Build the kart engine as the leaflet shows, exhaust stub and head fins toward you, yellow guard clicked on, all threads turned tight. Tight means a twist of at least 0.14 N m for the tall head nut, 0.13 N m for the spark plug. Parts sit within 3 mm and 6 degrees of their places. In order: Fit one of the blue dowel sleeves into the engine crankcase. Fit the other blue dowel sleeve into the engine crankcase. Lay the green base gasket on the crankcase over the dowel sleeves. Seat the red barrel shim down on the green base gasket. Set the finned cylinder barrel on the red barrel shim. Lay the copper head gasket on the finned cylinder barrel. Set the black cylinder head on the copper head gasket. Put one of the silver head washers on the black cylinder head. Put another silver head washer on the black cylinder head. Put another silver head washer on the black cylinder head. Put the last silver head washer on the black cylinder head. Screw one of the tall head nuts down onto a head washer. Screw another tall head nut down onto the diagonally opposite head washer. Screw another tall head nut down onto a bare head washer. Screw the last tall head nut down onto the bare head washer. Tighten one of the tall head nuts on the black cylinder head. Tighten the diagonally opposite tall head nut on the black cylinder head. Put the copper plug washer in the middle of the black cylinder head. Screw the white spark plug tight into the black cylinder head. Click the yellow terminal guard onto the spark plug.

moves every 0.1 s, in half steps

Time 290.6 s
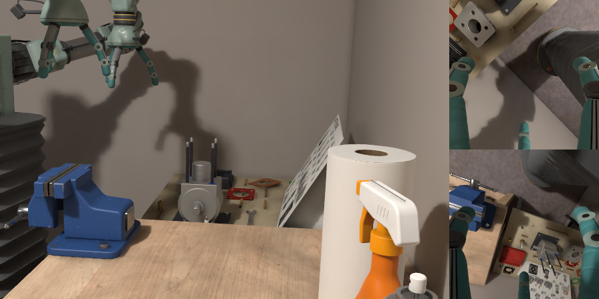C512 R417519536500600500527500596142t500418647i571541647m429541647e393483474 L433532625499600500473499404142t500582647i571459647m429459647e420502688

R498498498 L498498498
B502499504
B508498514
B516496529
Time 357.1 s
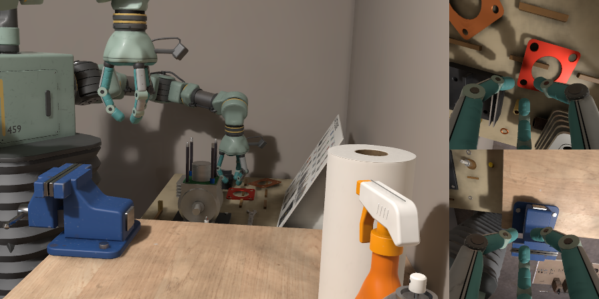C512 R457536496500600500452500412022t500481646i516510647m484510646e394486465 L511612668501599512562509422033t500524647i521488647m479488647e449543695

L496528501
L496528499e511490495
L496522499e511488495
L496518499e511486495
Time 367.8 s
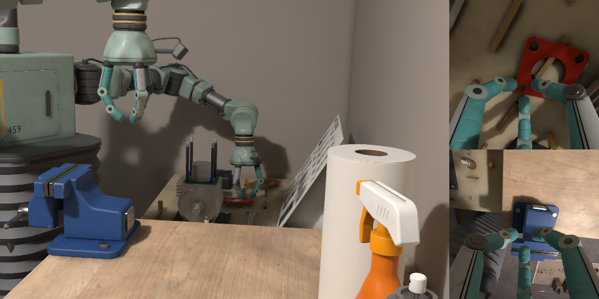C512 R457536495500600500452500412022t500481646i516510647m484510646e394486465 L519619653502599489446492416025t500520646i518489646m482490646e459535690

Lt500502501
hold
Lm499499501
Lt500503501
Lm499498501
Lt500504501
Lt500498501i497502500m503500501
Lt500497501m503501501
Lt500496500i496502500m504502500
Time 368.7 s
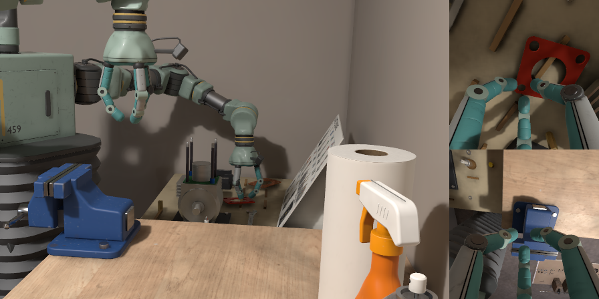C512 R457536496500600500452500412022t500481646i516510647m484510646e394486465 L519619653502599489447492416022t500519647i517490646m484490646e459535690

Lt500494500i496502500m504503500
L498500500m504503500
Lt500494500i496503500m504502500
Lt500498499i499501499m502501499
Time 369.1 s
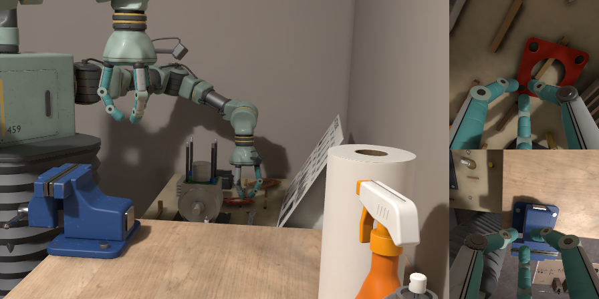C512 R457536495500600500452500412022t500481646i516510647m484510646e394486465 L519619653503599489446492416017t500514648i515491648m486492648e459535690

Lt500493496i491506495m509505495
Lt500487493i484510490m516510490
Lt500482490i479513486m521512486
Li479513487
hold
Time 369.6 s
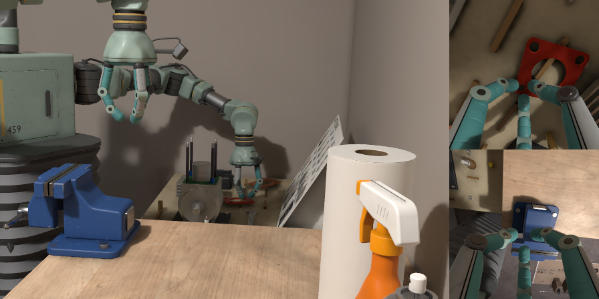C512 R457536496500600500452500412022t500481646i516510647m484510646e394486465 L519619653503599489447492416016t500515647i515491647m486492647e459535690

hold
L498496500
L498492500
L498486500
L498478500
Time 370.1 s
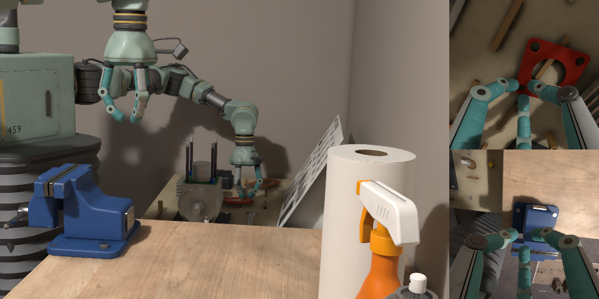C512 R458536496500600500452500412022t500481646i516510647m484510646e394486465 L519619653502599489446492416016t500515647i515491647m487491647e458535690

L496470499
L496468499
L496474499
L498484500
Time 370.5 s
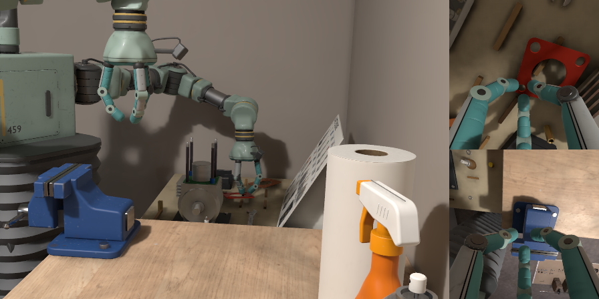C512 R457536496500600500452500412022t500481646i516510647m484510646e394486465 L519615653502599489446492416016t500515647i515491647m487491647e457535690

hold
hold
hold
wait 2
L508488498
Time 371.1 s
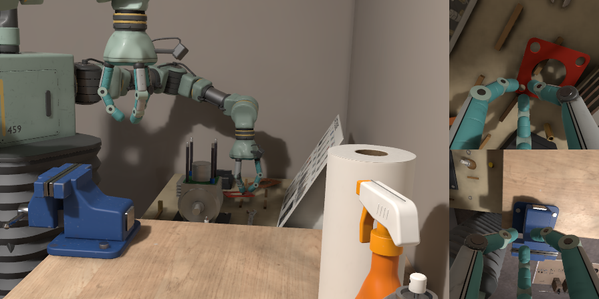C512 R457536496500600500452500412022t500481646i516510647m484510646e394486465 L519614653502599489446492416016t500515647i515491647m487491647e457535691

L518478496
L523458495502492500500
L523440493504484501500
L516420490504474501500
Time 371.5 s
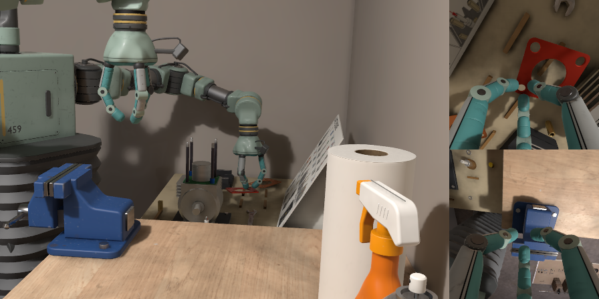C512 R457536496500600500452500412022t500481646i516510647m484510646e394486465 L522610653503599490449492414016t500515647i515491647m487491647e459535689

L512404487506468501500
L502388483507462503500
L496376482507456503500
L490368482507452503500
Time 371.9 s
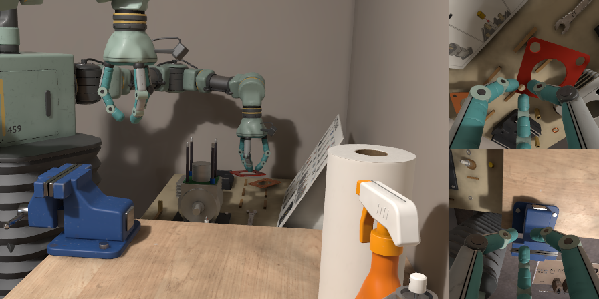C512 R457536496500600500452500412022t500481646i516510647m484510646e394486465 L524594651503600493466495406016t500514647i515491647m487491647e460533689

L486366481507450503500
L480366476507448505500
L474370467505446505500
L461380451503442505500
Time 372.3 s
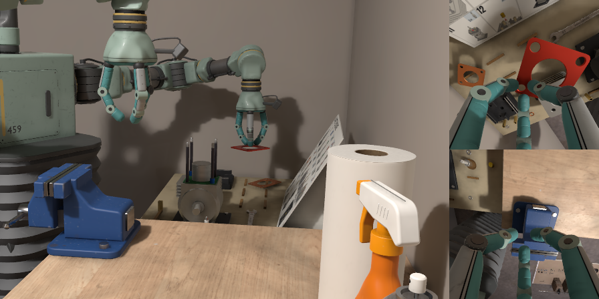C512 R457536496500600500452500412022t500481646i516510647m484510646e394486465 L522574647503600498492498400016t500514647i515491647m487491647e463532686

L447394436503438505500
L431418421503438503500
L421440411503438503500
L413464404500442502500
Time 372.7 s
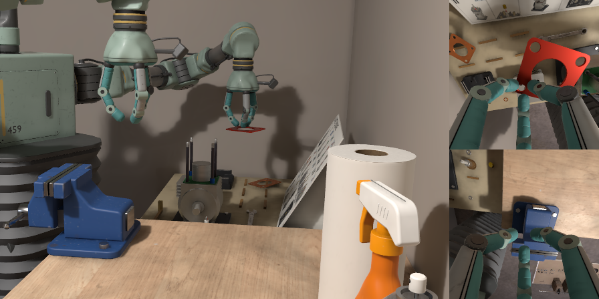C512 R457536495500600500452500412022t500481646i516510647m484510646e394486465 L513560636501600500525500403016t500514647i515491647m487491647e467530682

L409480401500444502500
L408494399498448502500e528492469
L406500400498450502500
L408502397498450500500
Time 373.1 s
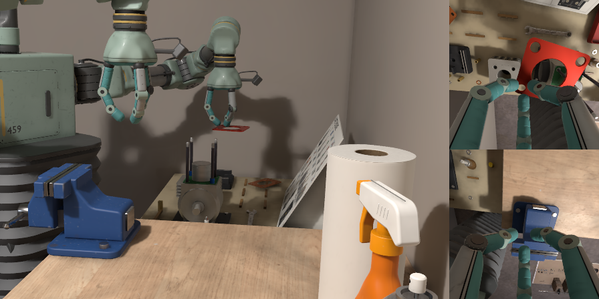C512 R457536496500600500452500412022t500481646i516510647m484510646e394486465 L500558621501600500552500414016t500514647i515491647m487491647e472528678

L406502398498450500500
L409502401500450500500
L414502406498452500500
L427502422498460502500e550502428
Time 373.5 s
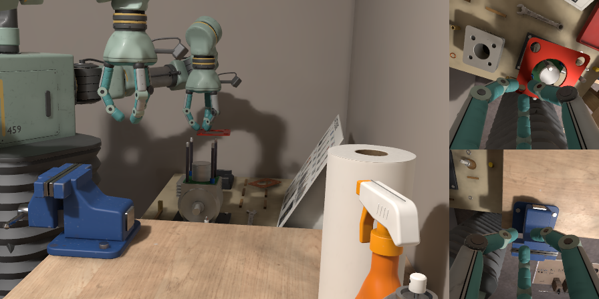C512 R457536495500600500452500412022t500481646i516510647m484510646e394486465 L486559605501600501572500431016t500514647i515491647m487491647e480528669

L441500437498468502500e540498438
L463500461e524498462
L479498480500488500500e514498479
Le506500490
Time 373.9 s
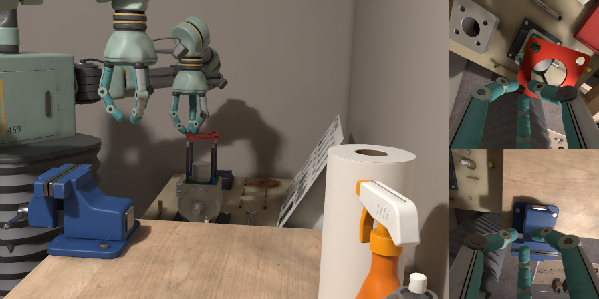C512 R457536495500600500452500412022t500481646i516510647m484510646e394486465 L479559597500600500581500441016t500514647i515491647m487491647e485528661

hold
hold
hold
L498504498
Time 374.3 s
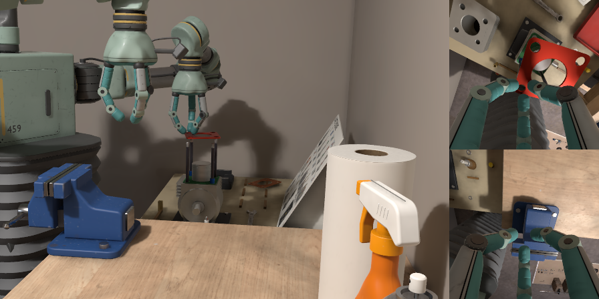C512 R457536496500600500452500412022t500481646i516510647m484510646e394486465 L479559597500600500581500442016t500514647i515491647m487491647e485528661

L498510498
L496514499
L496514501
hold
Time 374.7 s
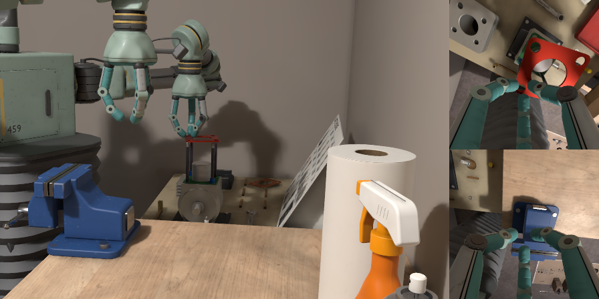C512 R457536496500600500452500412022t500481646i516510647m484510646e394486465 L479562597500600500581500442016t500514647i515491647m487491647e485529661

L498504500
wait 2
Lt500483491i479512487
Lt500489494i485509491m514509491
Lt500500498i496503497m503503497
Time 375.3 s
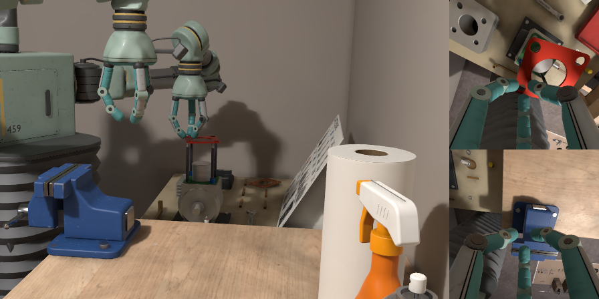C512 R457536496500600500452500412022t500481646i516510647m484510646e394486465 L479562597500600500581500442016t500515647i515491647m486492647e485529661

Lt500508499i504498499m495498499
Lt500508500i505497500m493496500
L496498499t500508501i506496501
Lt500504501i503498501
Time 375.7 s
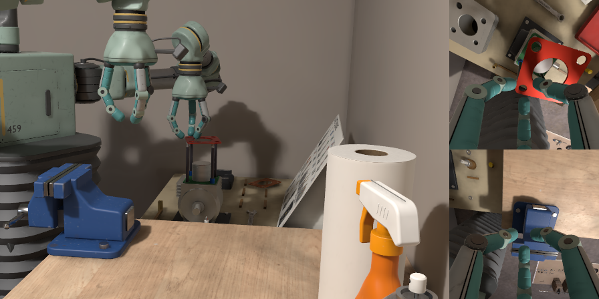C512 R457536496500600500452500412022t500481646i516510647m484510646e394486465 L479562597500600500581500442030t500524646i519489646m480489646e485530661

Lt500501500m499499500
Lt500499500
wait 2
L498484498500498500500t500509500i508496500m492496500
L498474498500496500500t500517500i515491500m485492500
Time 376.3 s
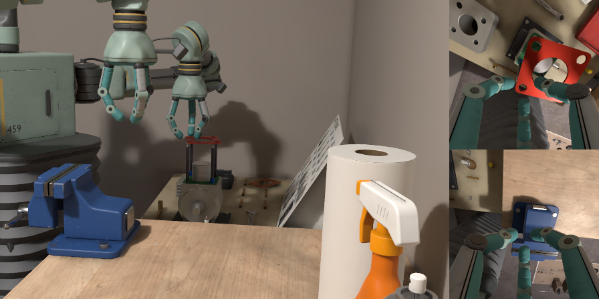C512 R457536496500600500452500412022t500481646i516510647m484510646e394486465 L479562597500600500582500442039t500528647i524487647m476486646e485530661

L500470498500490500500t500524500i521488500m479488500
L501476496500484500500t500525500i523486500m477487500
L505486493500478500500t500526500i524486500m476486500
L506492490500472500500t500518500e504492491
